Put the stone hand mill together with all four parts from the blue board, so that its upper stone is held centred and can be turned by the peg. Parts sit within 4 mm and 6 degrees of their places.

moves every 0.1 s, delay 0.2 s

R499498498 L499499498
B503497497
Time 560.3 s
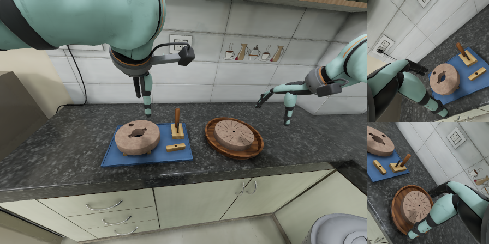C538 R574547330500600500463500593081t513490603i518589604m503590605e626518250 L481537320500600500537500407081t513510603i518411604m503410605e425502262 E478529

B510489489
L501499501 B519479480
B527470471
B533462464
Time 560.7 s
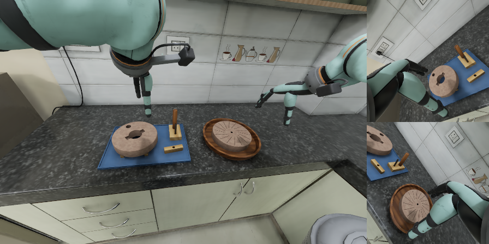C537 R574546330500600500463500593081t513490603i518589604m503590605e627518253 L482537321500600500537500407081t513510603i518411604m503410605e425502262 E478529

B537457459
B539456458
B537457459
R499496495 B533461463
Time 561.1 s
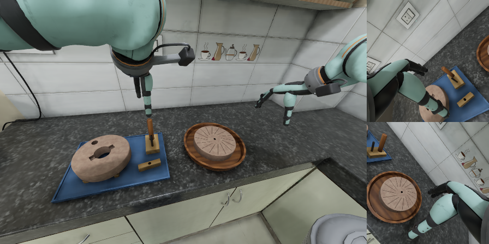C538 R574547330500600499463501593081t513490603i518589604m503590605e624518249 L482538321500600499537499407081t513510603i518411604m503410605e423502257 E478529

B528469470
B520477478
B511487488
hold
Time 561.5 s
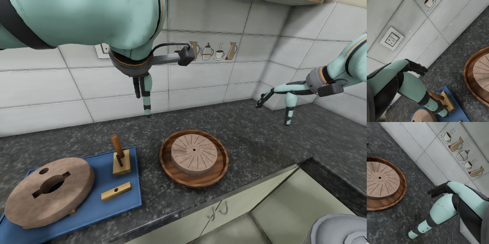C538 R574547329500600499463501593081t513490603i518589604m503590605e625518248 L481537319500600499537500407081t513510603i518411604m503410605e423501260 E478529

hold
hold
hold
hold
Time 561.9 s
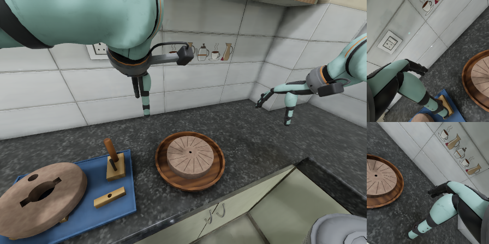C538 R574546329500600500463500593081t513490603i518589604m503590605e627518251 L481537320500600500537500407081t513510603i518411604m503410605e425502262 E478529

hold
hold
hold
E502501
